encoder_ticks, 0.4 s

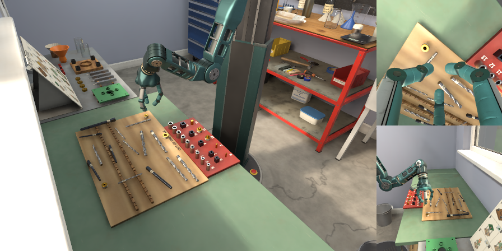R joints 25 14 109 -43 -110 -117, 382 -220 106, 1 -1 -100, 30 95 0, 40, tips 0 -20 153, 17 10 153, -39 22 153. Torso joints 671. Base. Camera 1065 385 657, -69 -41 -60, -52 85 1
2335,2206,3292,1562,798,713,40,0,-20,153,17,10,153,-39,22,153,671,0,0,2048

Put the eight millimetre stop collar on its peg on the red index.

2404,2227,3211,1565,817,781,39,0,-20,153,17,10,153,-38,23,153,671,0,0,2048
